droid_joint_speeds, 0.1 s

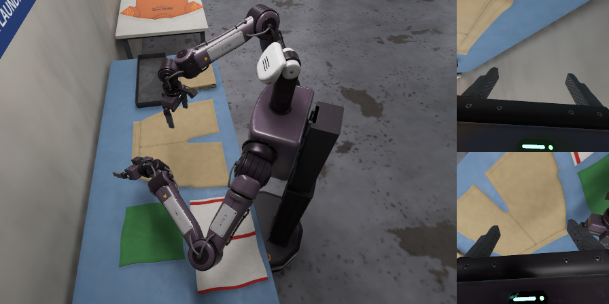R joints 161 -6 -136 92 -24 68 -159, 441 48 358, 0 0 -100, 0 100 0, 110. L joints 17 59 -22 119 -27 -43 60, 607 253 186, 88 -9 -47, 24 93 27, 110. Torso joints 701. Base. Camera -13 682 1105, 21 -57 -80, -94 -35 0

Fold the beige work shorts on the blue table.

[0.00, 0.00, 0.00, 0.00, 0.00, 0.00, 0.00, 0.00, 0.03, -0.72, -0.07, -0.09, 0.51, -0.90, -0.39, 0.00, 0.000, 0.000, 0.000, 0.00]
